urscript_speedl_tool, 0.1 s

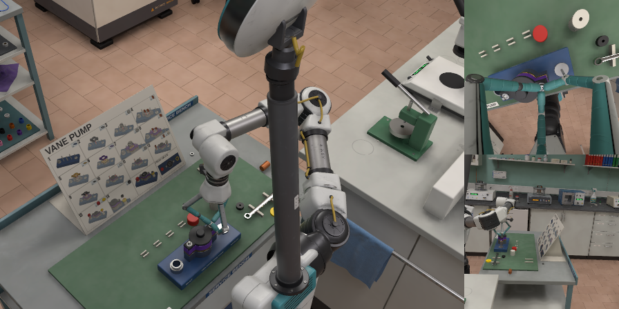R -3 1280 944, -6 100 -6, 100 5 -4, 7, tips 0 -8 166, 9 5 167, -9 5 168. Camera 1375, 3 72 70, 100 -5 0

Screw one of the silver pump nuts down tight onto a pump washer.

speedl(in_tool([-0.003, 0.001, -0.008, 0.02, 0.00, 2.08]), a=5)
rq_move(255)
set_thumb([0.000, 0.000, 0.000])
set_index([0.000, 0.000, 0.000])
set_middle([0.000, 0.000, 0.000])
